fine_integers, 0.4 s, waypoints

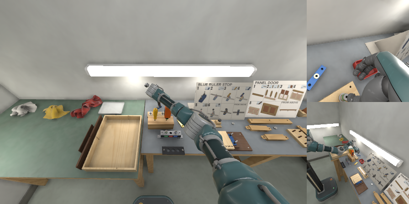R 694 -74 121, 0 0 -100, 56 -83 0, 36, tips 14 22 124, 23 73 125, 6 72 126, -10 40 66, -21 39 59. Base. Head 0 45. Camera 137 -2 712, 70 0 -71, 0 -100 0
69378,-7379,12111,-30036,-9189,-80,3581,1441,2156,12430,2335,7271,12524,603,7204,12555,-1014,4009,6592,-2133,3860,5942,0,0,0,13,7870

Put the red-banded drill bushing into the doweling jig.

67531,-3049,9843,-30926,-5764,74,3593,1452,2232,12431,2332,7277,12522,601,7210,12552,-1019,3999,6591,-2056,3877,5900,-11,-2,3,22,7865
